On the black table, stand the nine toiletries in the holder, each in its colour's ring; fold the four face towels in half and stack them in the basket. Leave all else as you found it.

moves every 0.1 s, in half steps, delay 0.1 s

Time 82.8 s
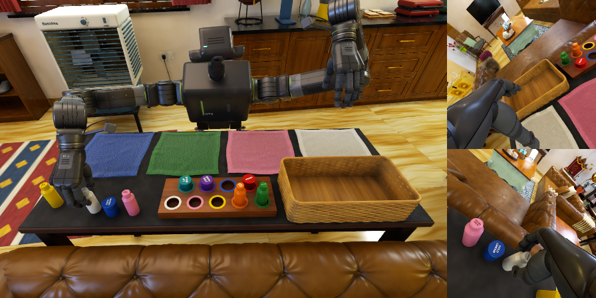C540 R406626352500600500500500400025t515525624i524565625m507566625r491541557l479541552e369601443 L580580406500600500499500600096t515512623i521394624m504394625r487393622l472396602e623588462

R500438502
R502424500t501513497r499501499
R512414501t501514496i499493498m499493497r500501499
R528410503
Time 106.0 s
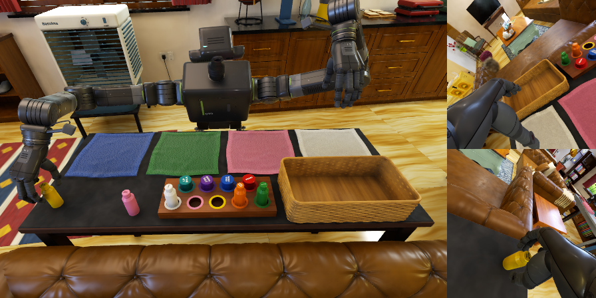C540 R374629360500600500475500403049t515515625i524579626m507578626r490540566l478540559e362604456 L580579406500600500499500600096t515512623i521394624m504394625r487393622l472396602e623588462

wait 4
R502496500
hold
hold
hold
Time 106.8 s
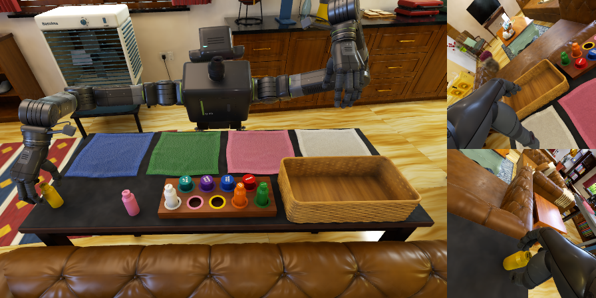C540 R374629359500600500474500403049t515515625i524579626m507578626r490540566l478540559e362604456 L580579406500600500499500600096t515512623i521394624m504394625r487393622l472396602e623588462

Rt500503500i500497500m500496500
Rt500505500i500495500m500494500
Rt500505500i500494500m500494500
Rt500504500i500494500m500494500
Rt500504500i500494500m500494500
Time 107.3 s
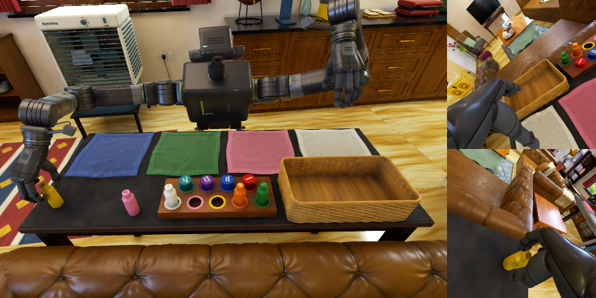C540 R374629359500600500474500403038t515519625i524573626m507572626r490540566l478540559e362604456 L580579406500600500499500600096t515512623i521394624m504394625r487393622l472396602e623588462

Rt500504500i500494500m500494500
Rt500505500i500494500m500494500
Rt500505500i500494500m500494500
Rt499500500i500494500m500499499
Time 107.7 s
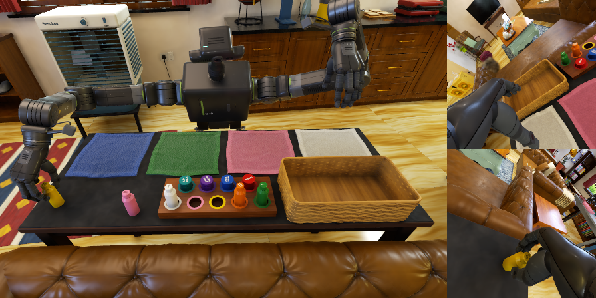C540 R374629359500600500474500403028t516523625i524565626m507566626r490540566l478540559e362604456 L580579406500600500499500600096t515512623i521394624m504394625r487393622l472396602e623588462

hold
Rt500508498i499497499m499495498r500500499
Rt502515497i499496498m499492498r500500497l501500498
hold
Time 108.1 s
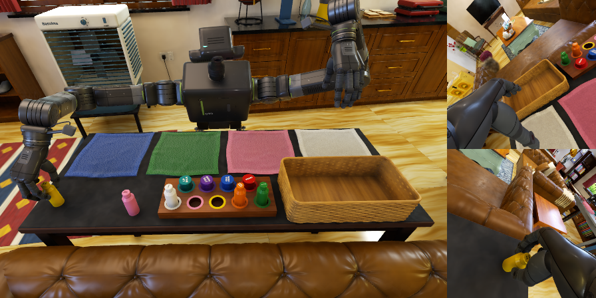C540 R374629359500600500474500403026t515523625i524563626m506564625r490540566l478540559e362604456 L580580406500600500499500600096t515512623i521394624m504394625r487393622l472396602e623588462

Rm500494498r500500497l501500497
Rr500500497
Rt500513497r500500497l500500498
Ri499495498m500493497r500500497l500500498
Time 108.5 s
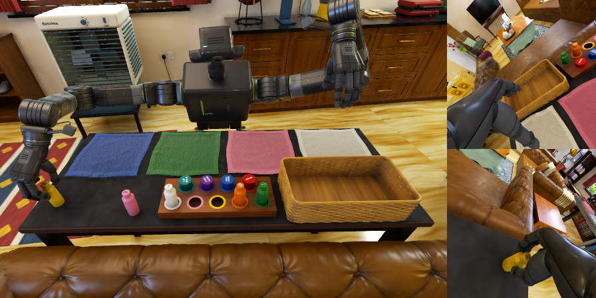C540 R374629359500600500474500403025t516524625i524563625m506564626r490540562l479540556e362604456 L580579406500600500499500600096t515512623i521394624m504394625r487393622l472396602e623588462

Rl500500498
R502492502t500514497r500501497l500501498e500490498
R502484502l500501498
R502474502r500501498l500501498
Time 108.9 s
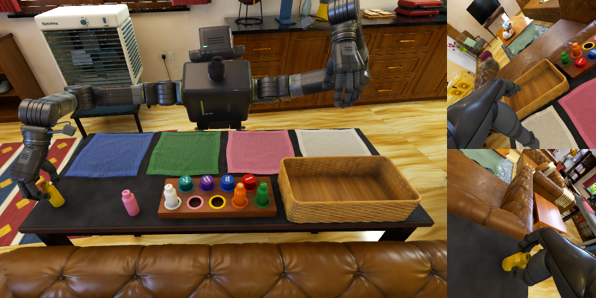C540 R374628359500600500474500403025t516524625i524563625m506564625r490541558l478540553e362604456 L580579406500600500499500600096t515512623i521394624m504394625r487393622l472396602e623588462

R502466502i499494499r500501498l500501498
R502458502t500515497
R502450502m500492497r500501499
R504442502
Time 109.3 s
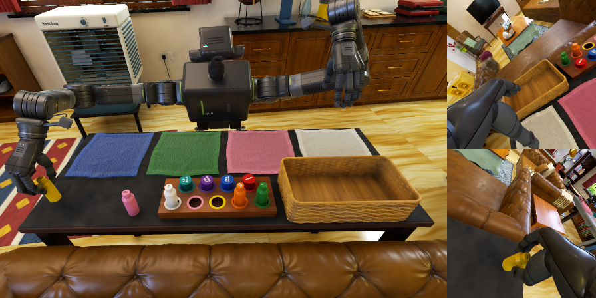C540 R374622359501600500475500403024t515524625i524563625m506564625r490542556l478542551e362602455 L580580406500600500499500600096t515512623i521394624m504394625r487393622l472396602e623588462

R508436501t501516496m499491497r499501500
R520430500
R532428499
R552430499i498493498
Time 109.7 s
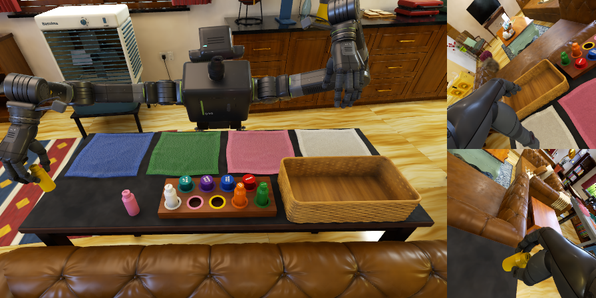C540 R377610359500600500475500403024t515524625i524563626m506564626r490543556l478542551e364597452 L580579406500600500499500600096t515512623i521394624m504394625r487393622l472396602e623588462

R570440499
R589456499500498502500e527466471
R601474498e529466469
R609486497500496500500
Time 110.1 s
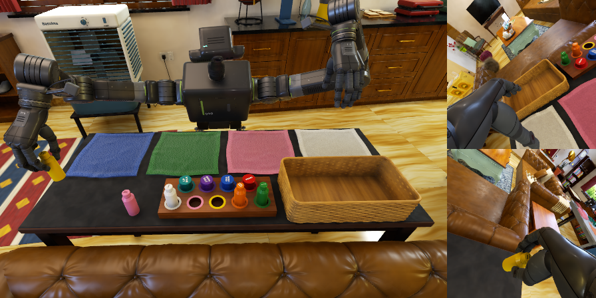C540 R391599359500600500475500403024t515524625i523563626m506564626r490543556l478542551e369591446 L580580406500600500499500600096t515512623i521394624m504394625r487393622l472396602e623588462

R611494497500494498500
R611496497500492498500
R611498497500490500500
R611498497500490500500
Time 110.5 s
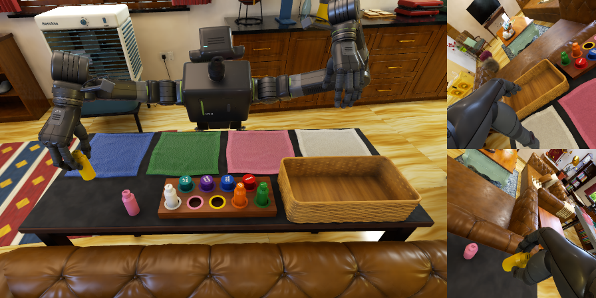C540 R413598358500600500479500402024t515524625i523563626m506564626r490543556l478542551e375586440 L580580406500600500499500600096t515512623i521394624m504394625r487393622l472396602e623588462

R611498497500488500500
R611498497500488500500e550478459
R611496495500488500500e554476461
R609496497498488498500e556478461
